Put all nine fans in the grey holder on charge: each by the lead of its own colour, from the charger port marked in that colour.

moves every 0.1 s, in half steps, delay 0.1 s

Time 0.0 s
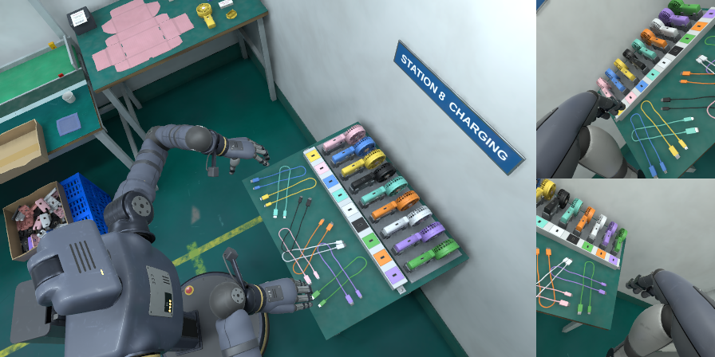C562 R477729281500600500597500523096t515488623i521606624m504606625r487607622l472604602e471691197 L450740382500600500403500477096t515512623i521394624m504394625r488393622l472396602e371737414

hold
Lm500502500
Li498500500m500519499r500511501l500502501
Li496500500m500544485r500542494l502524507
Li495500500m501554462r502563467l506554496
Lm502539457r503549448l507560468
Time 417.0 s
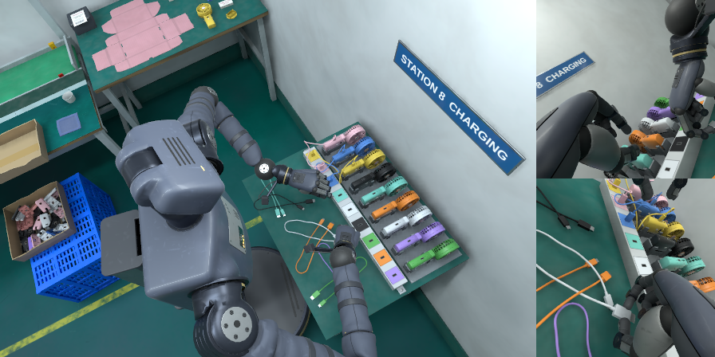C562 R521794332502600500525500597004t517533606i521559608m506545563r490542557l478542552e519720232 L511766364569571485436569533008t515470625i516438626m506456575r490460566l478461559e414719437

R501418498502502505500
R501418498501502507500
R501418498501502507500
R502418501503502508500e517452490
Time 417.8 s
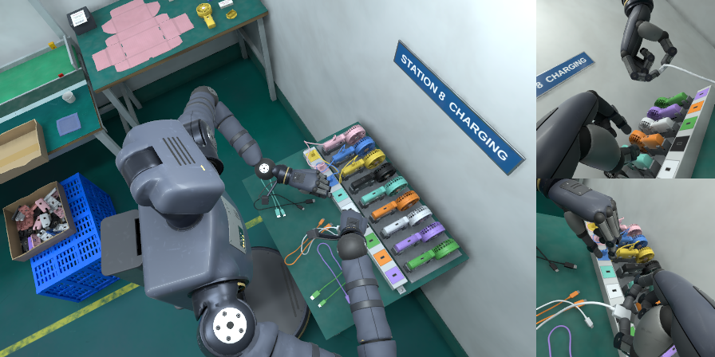C562 R521757332492600504528498596004t517533606i520560608m506545563r490542556l478542551e526702227 L511766364569571485436569533008t515470625i516438626m506456575r490460566l478461559e414719437

R501418498502502510500
R501418498502504510500
R501418498505504509500e505456493
R501418498505502509500
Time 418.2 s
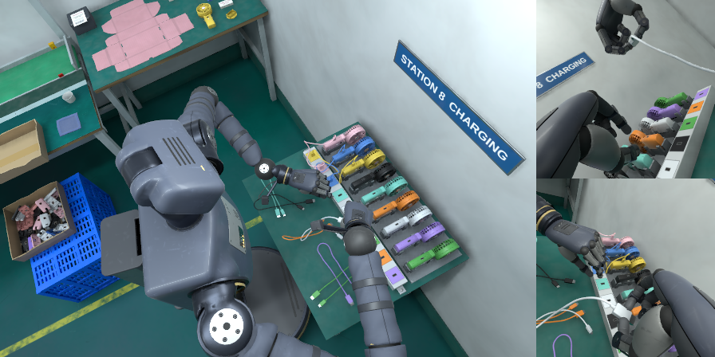C562 R521739332485599506530499595004t519533607i518560608m506545563r490543556l478542551e528694225 L511766364569571485436569533008t515470625i516438626m506456575r490460566l478461559e414719437

R501418498502502510500
R501420498502502510500
R502420501502502510500
R502418501502504510500
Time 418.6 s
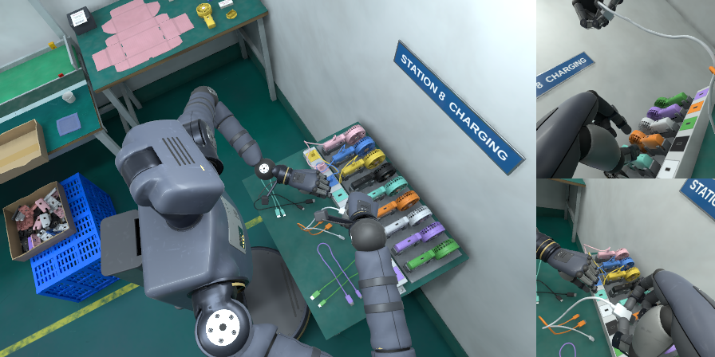C562 R521721331479597509532498595004t519533607i518560608m506545563r490543556l478542551e528685224 L511766364569571485436569533008t515470625i516438626m506456575r490460566l478461559e414719437

R501418498505504509500
R501418498505502509500e503464499
R501418498502502510500e501460503
R500418500503502508500
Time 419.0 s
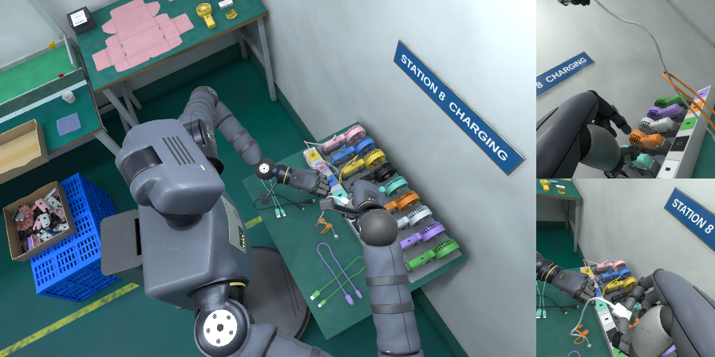C562 R521703331473595513535497594004t519533607i518560608m506545563r490543556l478542551e529677224 L511765364569571485436569533008t515470625i516438626m506456575r490460566l478461559e414719437

R500418500503502508500
R501422498501502507500
R501430498502502505500
R500440500502502505500
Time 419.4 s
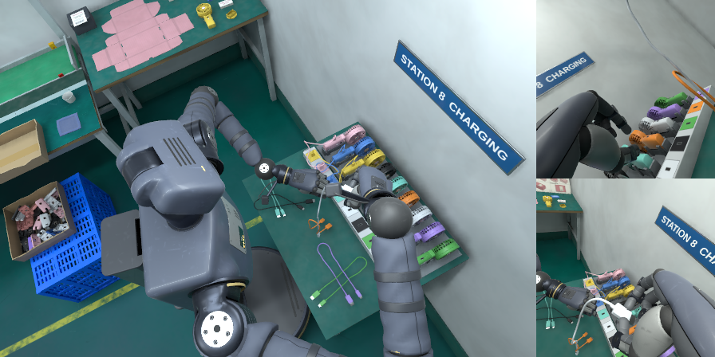C562 R521685331467593515536498593004t519533607i518560608m506545563r490543556l478542551e529670226 L511766364569571485436569533008t515470625i516438626m506456575r490460566l478461559e414719437

R500452500
R500468500
R500484500
hold
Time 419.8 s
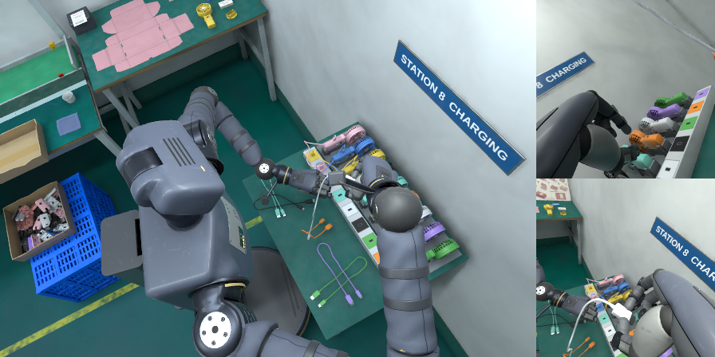C562 R521674331465592516537498593004t519533607i518560608m506545563r490543556l478542551e530665228 L511766364569571485436569533008t515470625i516438626m506456575r490460566l478461559e414719437

hold
hold
Rt500515492
hold
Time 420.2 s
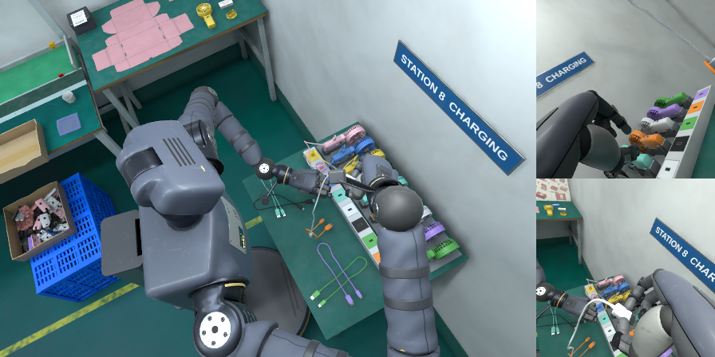C562 R521674331465592516537498593004t519533607i518560608m506545563r490543556l478542551e530665228 L511766364569571485436569533008t515470625i516438626m506456575r490460566l478461559e414719437

hold
hold
hold
hold
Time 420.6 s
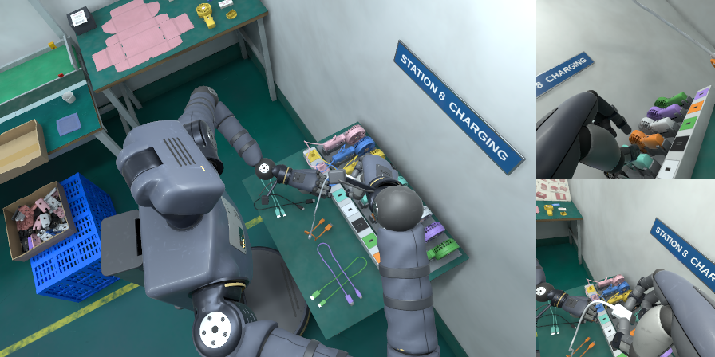C562 R521674331465592516537498593004t518533607i518560608m506545563r490543556l478542551e530665228 L511766364569571485436569533008t515470625i516438626m506456575r490460566l478461559e414719437

hold
hold
hold
hold
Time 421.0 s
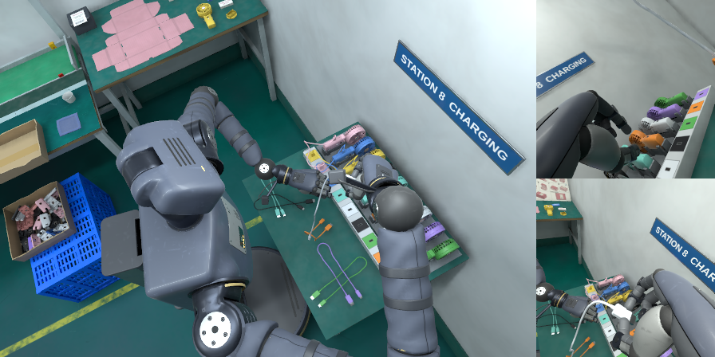C562 R521674331465592516537498593004t518533607i518560608m506545563r490543556l478542551e530665228 L511766364569571485436569533008t515470625i516438626m506456575r490460566l478461559e414719437

hold
hold
hold
hold
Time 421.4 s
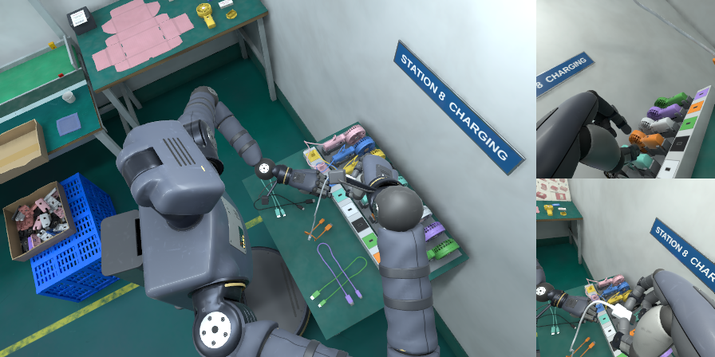C562 R521674331465592516537498593004t518533607i518560608m506545563r490543556l478542551e530665228 L511766364569571485436569533008t515470625i516438626m506456575r490460566l478461559e414719437

hold
R504502491
R506502481
R509502473
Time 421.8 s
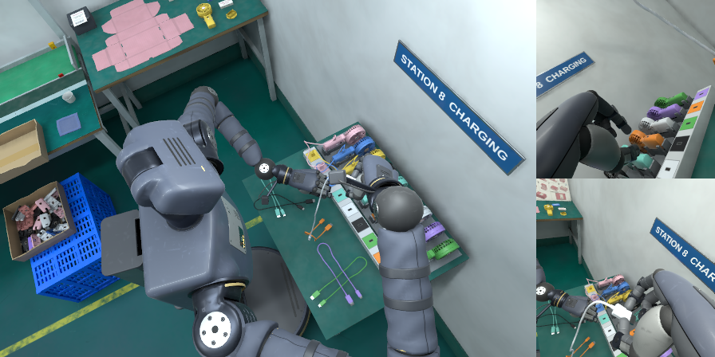C562 R521674330465592516537498593004t518533607i518560608m506545563r490543556l478542551e529666227 L511766364569571485436569533008t515470625i516438626m506456575r490460566l478461559e414719437

R511502470e490504476
R511504470e488504471
R511504470e487504473
R511504470
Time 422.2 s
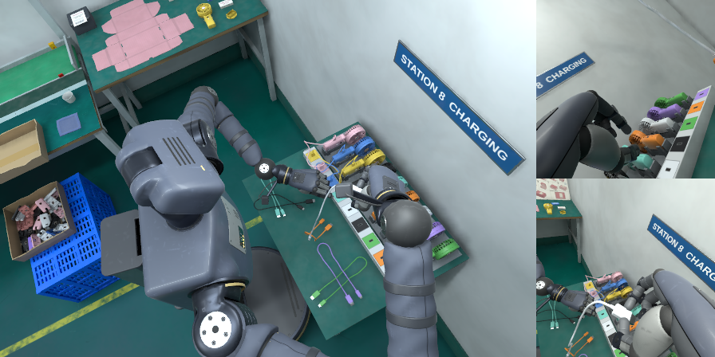C562 R523675324465592516537498593004t518533607i518560608m506545563r490543556l478542551e527667222 L511765364569571485436569533008t515470625i516438626m506456575r490460566l478461559e414719437

R511504470
R511504470
R511502468
R511502470
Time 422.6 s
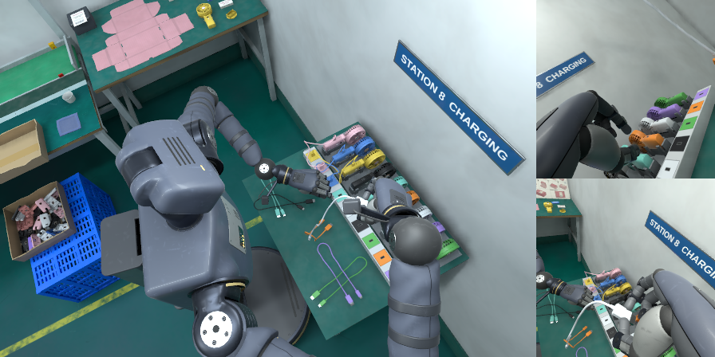C562 R526676318465592516537498593004t518533607i518560608m506545563r490543556l478542551e525669216 L511766364569571485436569533008t515470625i516438626m506456575r490460566l478461559e414719437

R510504472t500515492i504484490
R508504475
R508502480
R505500489
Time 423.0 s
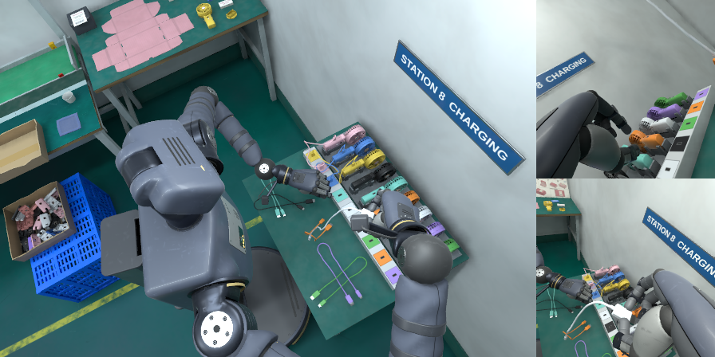C562 R528676311465592516537498593004t518533607i518560608m506545563r490543556l478542551e522671212 L511766364569571485436569533008t515470625i516438626m506456575r490460566l478461559e414719437

hold
hold
R488496497
R474490494
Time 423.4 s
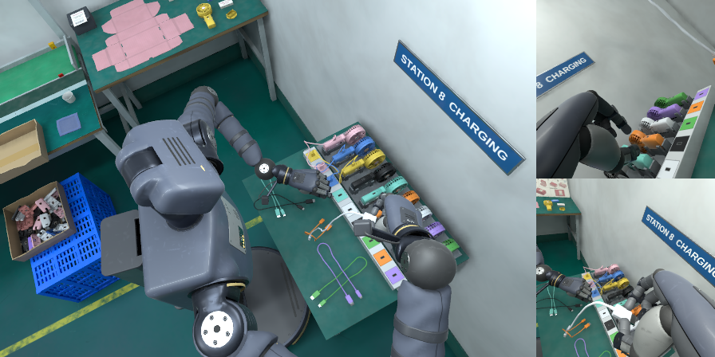C562 R529676310465592516537498593004t517533607i518560608m506545563r490543556l478542551e521671211 L511766364569571485436569533008t515470625i516438626m506456575r490460566l478461559e414719437

R464486492
R458484491
R456484490
R456484490
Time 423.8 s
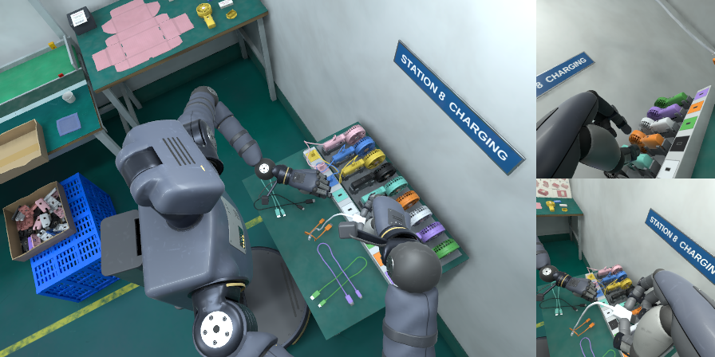C562 R522674308465592516537498593004t517533607i518560608m506545563r490543556l478542551e520670209 L511766364569571485436569533008t515470625i516438626m506456575r490460566l478461559e414719437

R458484491e489486489
R460484492e489484489
R464486492
R472488495
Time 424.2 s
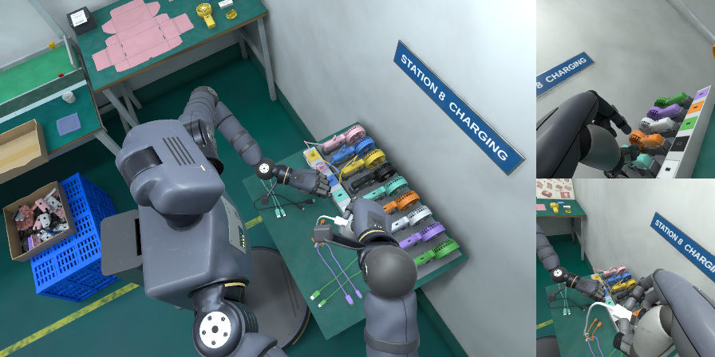C562 R512670306466593516537498593004t517533607i518560608m506545563r490543556l478542551e517667206 L511766364569571485436569533008t515470625i516438626m506456575r490460566l478461559e414719437

R484494498499500502500
hold
hold
hold
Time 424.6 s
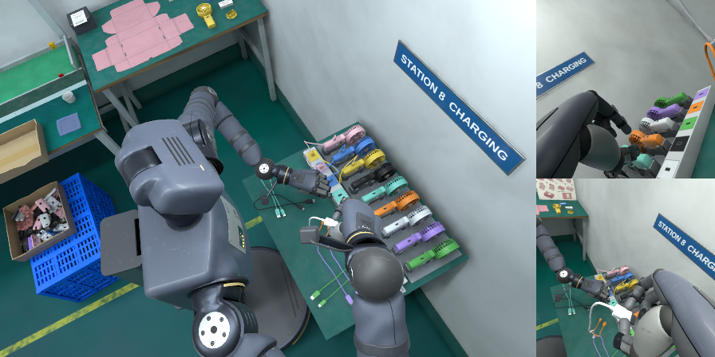C562 R508669305465592516537498593004t517533607i518560608m506545563r490543556l478542551e517666206 L511766364569571485436569533008t515470625i516438626m506456575r490460566l478461559e414719437

hold
R500500500
hold
hold
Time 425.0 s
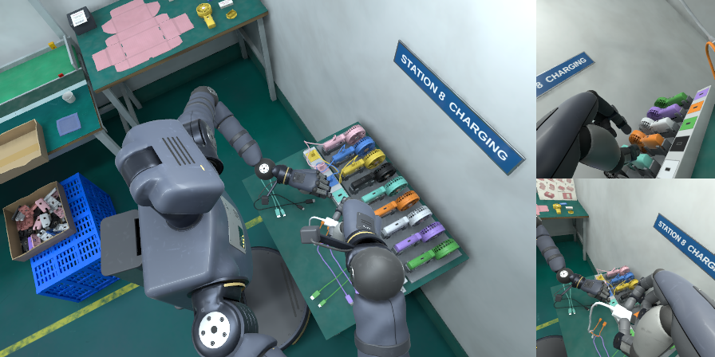C562 R508669305465592516537498593004t517533607i518560608m506545563r490543556l478542551e517666206 L511766364569571485436569533008t515470625i516438626m506456575r490460566l478461559e414719437

hold
hold
hold
hold
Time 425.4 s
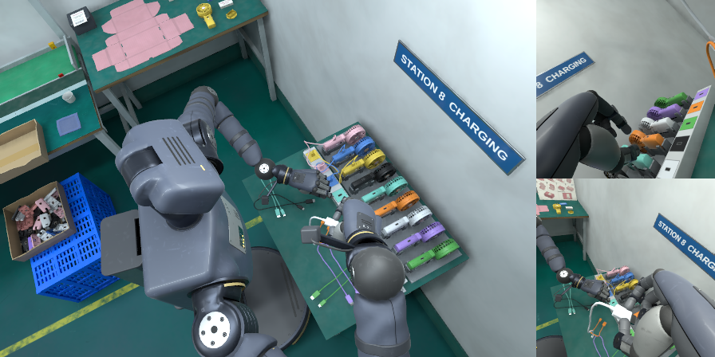C562 R509669305465592516537498593004t517533607i518560608m506545563r490543556l478542551e517666206 L511766364569571485436569533008t515470625i516438626m506456575r490460566l478461559e414719437

hold
hold
hold
R500516496500496500500
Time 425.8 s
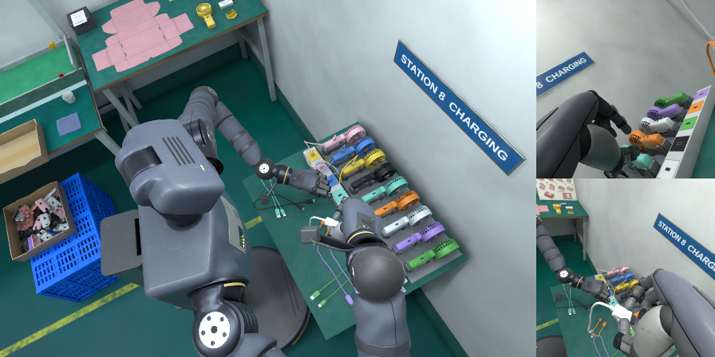C562 R509669305465592516537498593004t517533607i518560608m506545563r490543556l478542551e517666206 L511766364569571485436569533008t515470625i516438626m506456575r490460566l478461559e414719437

R499534491500494500500
R500546485500490500500
R500550478500488500500
R499552476500486500500
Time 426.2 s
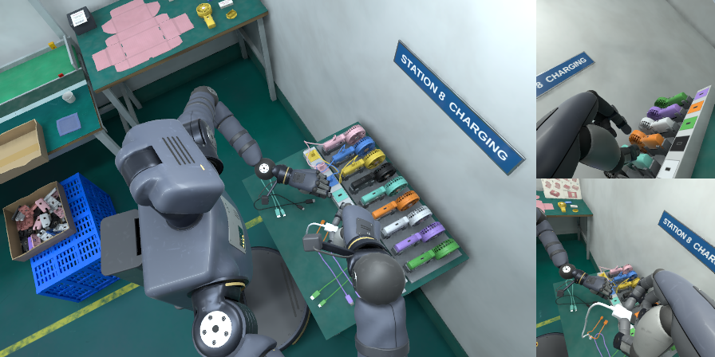C562 R509675304464592514533498594004t517533607i518560608m506545563r490543556l478542551e515670203 L511766364569571485436569533008t515470625i516438626m506456575r490460566l478461559e414719437

R500552474500484500500
R499550471500482500500
R501548468500482500500
R499544465500482500500
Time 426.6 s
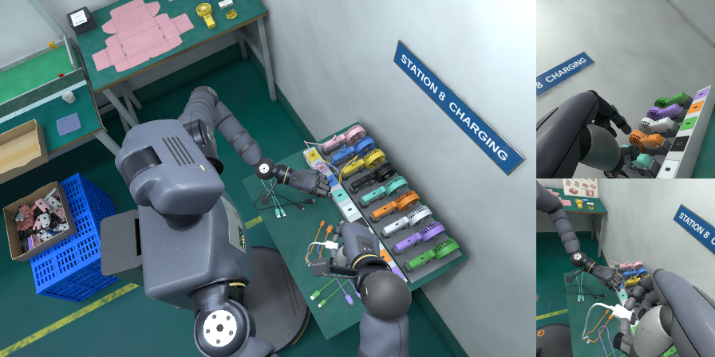C562 R508687298463592510521498598004t517533607i518560608m506545563r490543556l478542551e510677198 L511766364569571485436569533008t515470625i516438626m506456575r490460566l478461559e414719437

R498542462500482500500
R500538459500484500500
R500532459500488500500
R500524463500490500500
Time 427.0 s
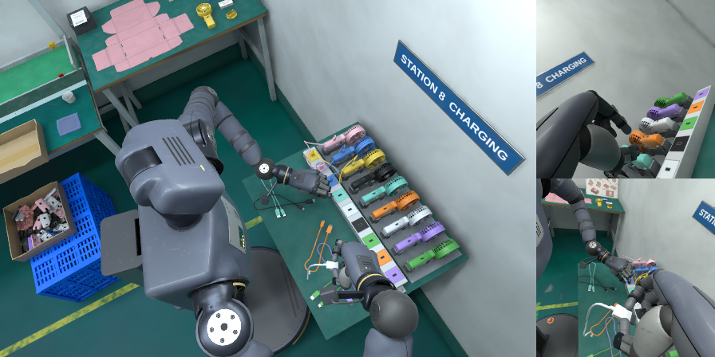C562 R508696289462592505508498600004t517533607i518560608m506545563r490543556l478542551e504681192 L511766364569571485436569533008t515470625i516438626m506456575r490460566l478461559e414719437

R499518471500492500500
R500510485
R500502496
R500498500498500499500
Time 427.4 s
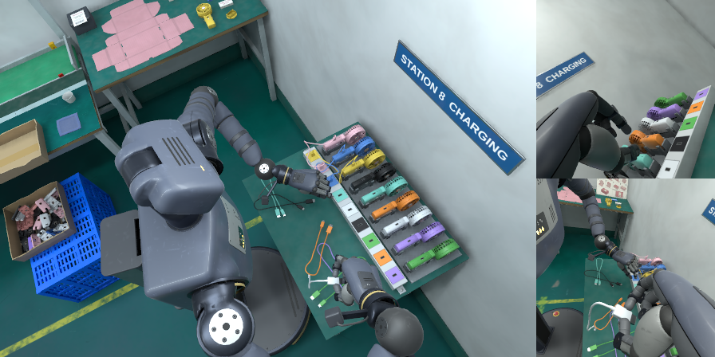C562 R508700283461592504503497600004t517533607i518560608m506545563r490543556l478542551e498681188 L511766364569571485436569533008t515470625i516438626m506456575r490460566l478461559e414719437

hold
hold
hold
hold
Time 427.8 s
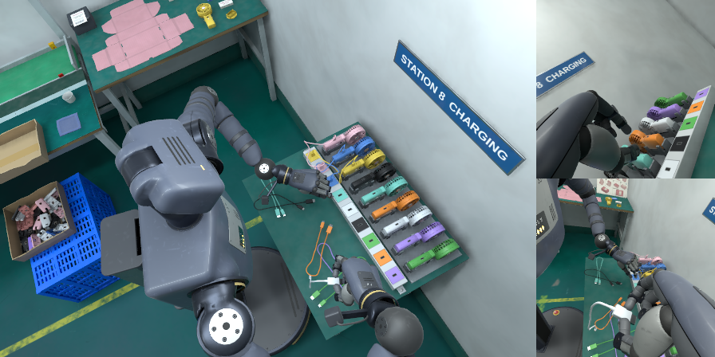C562 R508700283462592503503498600004t517533607i518560608m506545563r490543556l478542551e499681188 L511766364569571485436569533008t515470625i516438626m506456575r490460566l478461559e414719437

hold
hold
R500502500
R503514499
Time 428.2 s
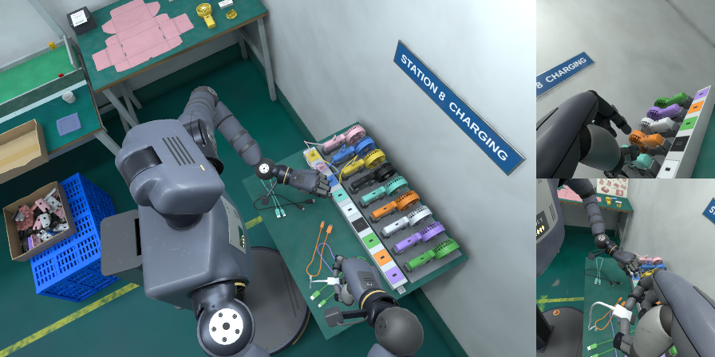C562 R508700283462592503503498600004t517533607i518560608m506545563r490543556l478542551e499681188 L511766364569571485436569533008t515470625i516438626m506456575r490460566l478461559e414719437

R505528498
R505536498
R505540498
R507540499e490500492
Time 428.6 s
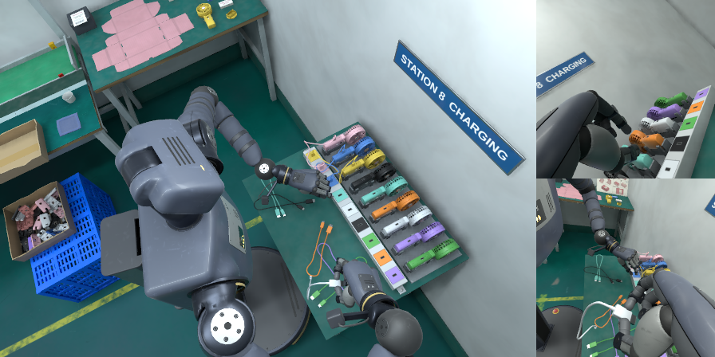C562 R509706283462592503503498600004t517533607i518560608m506545563r490543556l478542551e497682188 L511766364569571485436569533008t515470625i516438626m506456575r490460566l478461559e414719437

R508540497
R508538497
R505538498
R505534498
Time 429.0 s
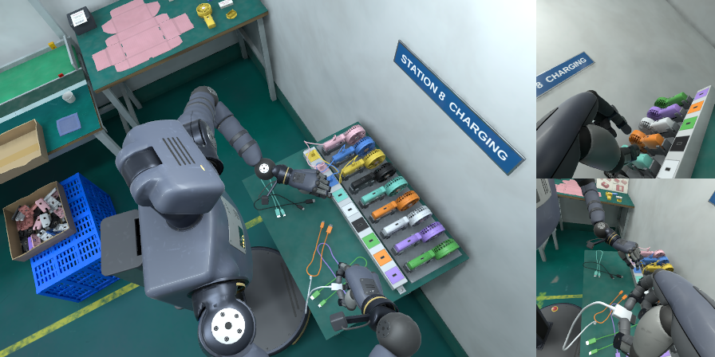C562 R511715282462592503503498600004t517533607i518560608m506545563r490543556l478542551e496683187 L511766364569571485436569533008t515470625i516438626m506456575r490460566l478461559e414719437

R505528498
R503516499i504484489
hold
hold
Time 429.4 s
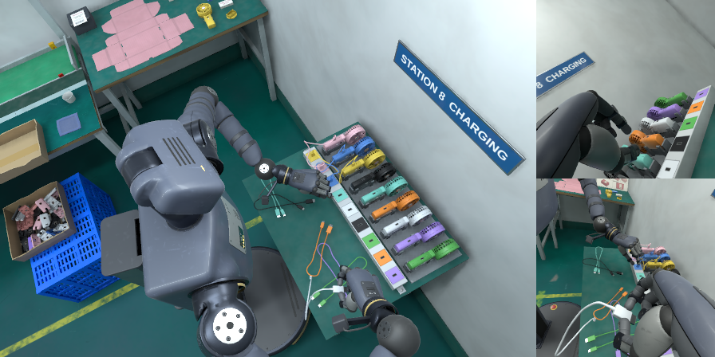C562 R512720282462592503503498600004t517533607i518560608m506545563r490543556l478542551e495685187 L511766364569571485436569533008t515470625i516438626m506456575r490460566l478461559e414719437

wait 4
R502498501
hold
hold
hold
R500482494
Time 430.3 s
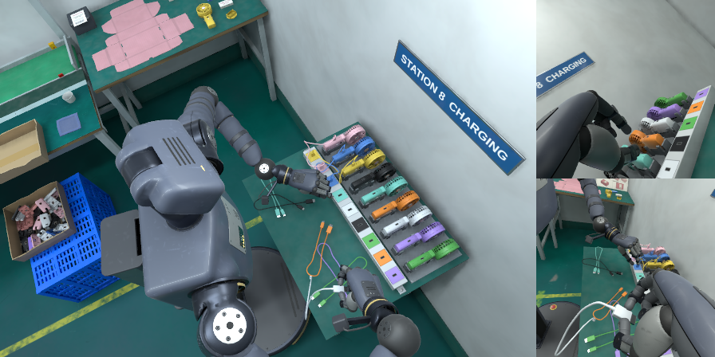C562 R512720282462592503503498600004t517533607i518560608m506545563r490543556l478542551e496685187 L511766364569571485436569533008t515470625i516438626m506456575r490460566l478461559e414719437

R503462488
R502450484
R501446481
R501448477
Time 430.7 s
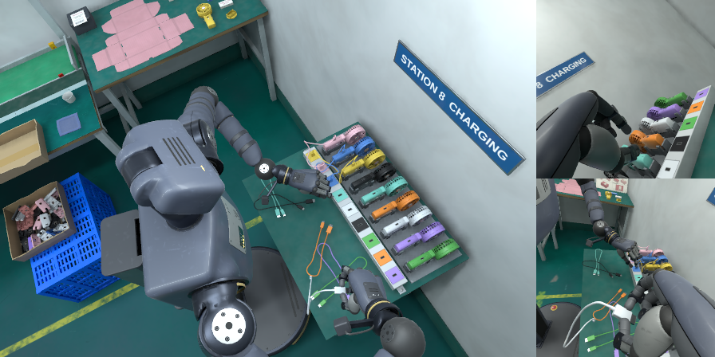C562 R513713280462592503503498600004t517533607i518560608m506545563r490543556l478542551e495683186 L511766364569571485436569533008t515470625i516438626m506456575r490460566l478461559e414719437

R503450473
R507454468
R508460464
R509472469
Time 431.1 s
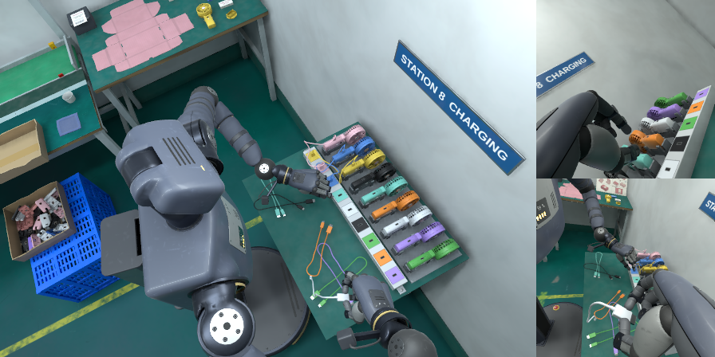C562 R513702274462592503503498600004t517533607i518560608m506545563r490543556l478542551e492680184 L511766364569571485436569533008t515470625i516438626m506456575r490460566l478461559e414719437

R511482474
R506490485
hold
R500500500
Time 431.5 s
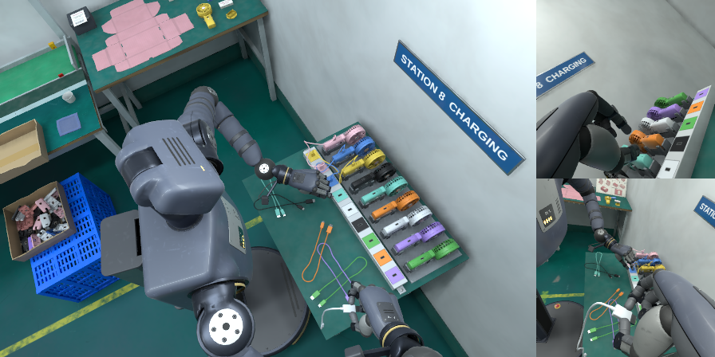C562 R515697268462592503503498600004t517533607i518560608m506545563r490543556l478542551e490679183 L511766364569571485436569533008t515470625i516438626m506456575r490460566l478461559e414719437

hold
hold
hold
R500502500t501514493
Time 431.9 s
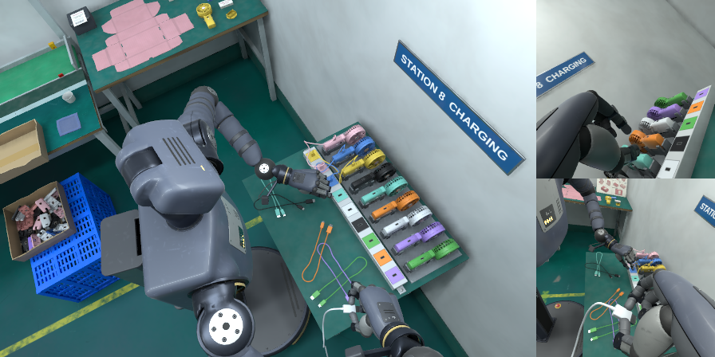C562 R515697268462592503503498600004t517533607i518560608m506545563r490543556l478542551e490679183 L511766364569571485436569533008t515470625i516438626m506456575r490460566l478461559e414719437

hold
hold
R498500499
hold
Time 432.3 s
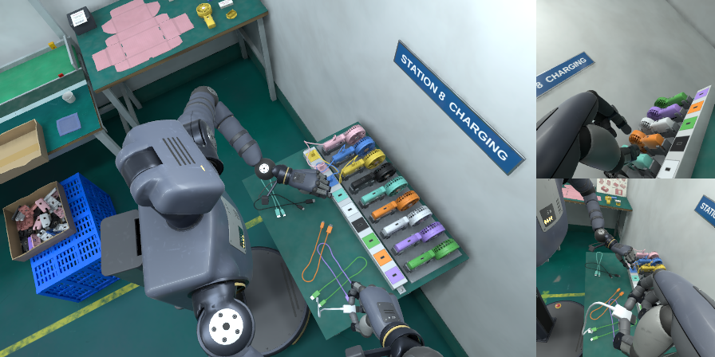C562 R515698268462592503503498600004t517533607i518559608m506545563r490543556l478542551e490679183 L511766364569571485436569533008t515470625i516438626m506456575r490460566l478461559e414719437

hold
hold
hold
hold
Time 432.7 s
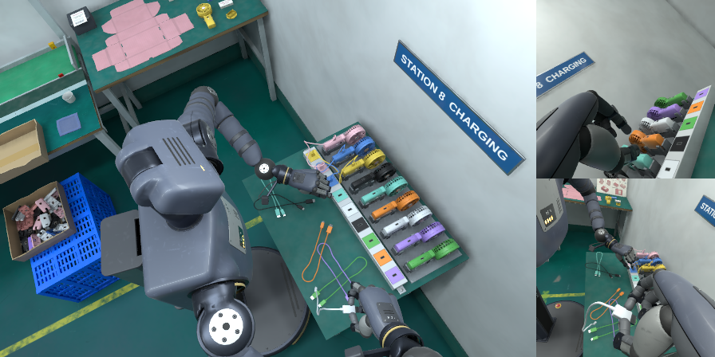C562 R515698268462592503503498600004t517533607i518559608m506545563r490543556l478542551e490679183 L511766364569571485436569533008t515470625i516438626m506456575r490460566l478461559e414719437

hold
hold
hold
hold
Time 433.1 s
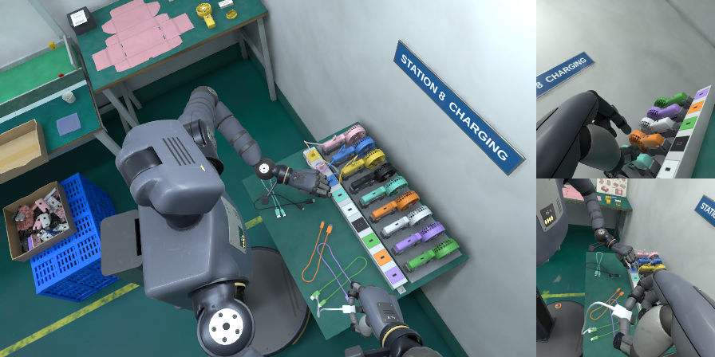C562 R515698268462592503503498600004t517533607i518559608m506545563r490543556l478542551e490679183 L511766364569571485436569533008t515470625i516438626m506456575r490460566l478461559e414719437

hold
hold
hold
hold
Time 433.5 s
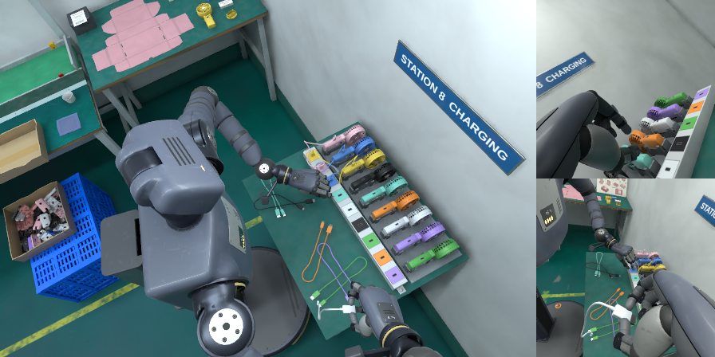C562 R515698268462592503503498600004t517533607i518559608m506545563r490543556l478542551e490679183 L511766364569571485436569533008t515470625i516438626m506456575r490460566l478461559e414719437

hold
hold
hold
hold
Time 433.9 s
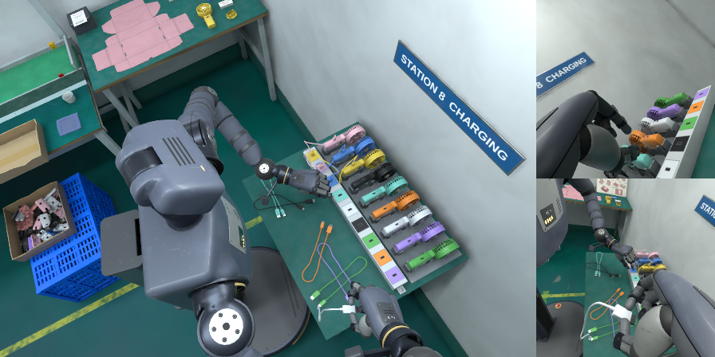C562 R515698268462592503503498600004t517533607i518559608m506545563r490543556l478542551e490679183 L511766364569571485436569533008t515470625i516438626m506456575r490460566l478461559e414719437

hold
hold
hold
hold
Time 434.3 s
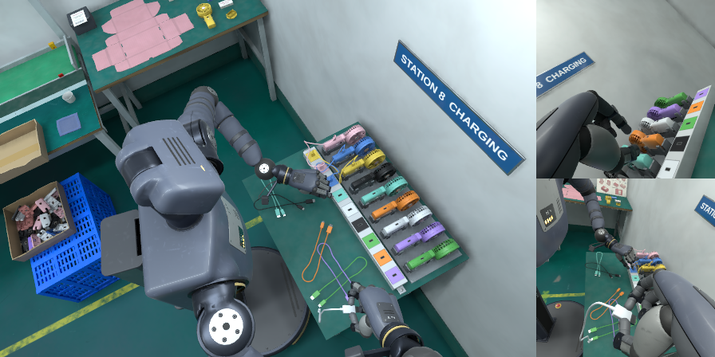C562 R515698268462592503503498600004t517533607i518559608m506545563r490543556l478542551e490679183 L511766364569571485436569533008t515470625i516438626m506456575r490460566l478461559e414719437

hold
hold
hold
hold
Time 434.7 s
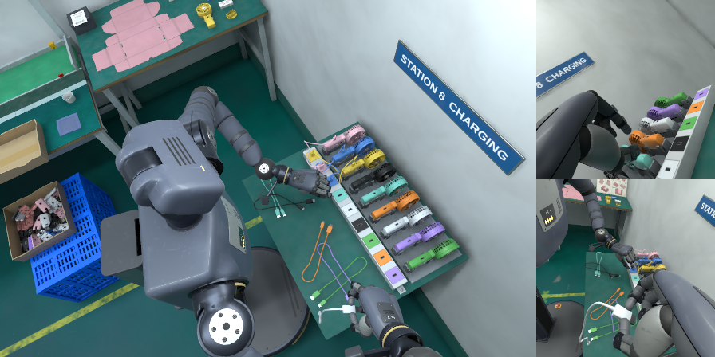C562 R515698268462592503503498600004t517533607i518559608m506545563r490543556l478542551e490679183 L511766364569571485436569533008t515470625i516438626m506456575r490460566l478461559e414719437

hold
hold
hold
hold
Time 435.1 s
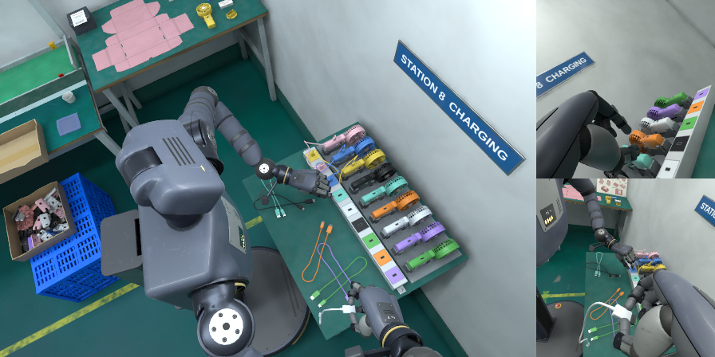C562 R515698268462592503503498600004t517533607i518559608m506545563r490543556l478542551e490679183 L511766364569571485436569533008t515470625i516438626m506456575r490460566l478461559e414719437

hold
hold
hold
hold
